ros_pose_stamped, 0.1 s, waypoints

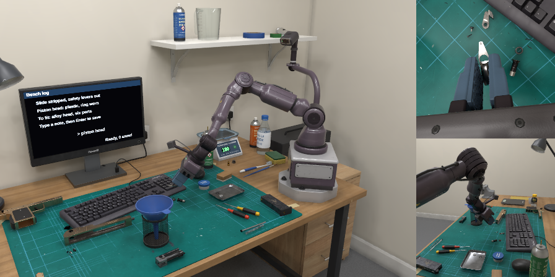R 480 246 110, 59 10 -80, 17 -99 0, 11. Camera 164 1433 700, 16 -93 -33, -98 -17 0
pose: {position: {x: 0.4796, y: 0.2457, z: 0.1100}, orientation: {x: -0.946, y: -0.082, z: -0.312, w: 0.025}}
gripper: {position: 0.0112}

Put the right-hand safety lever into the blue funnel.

pose: {position: {x: 0.4808, y: 0.3159, z: 0.1564}, orientation: {x: -0.947, y: -0.084, z: -0.308, w: 0.027}}
gripper: {position: 0.0000}
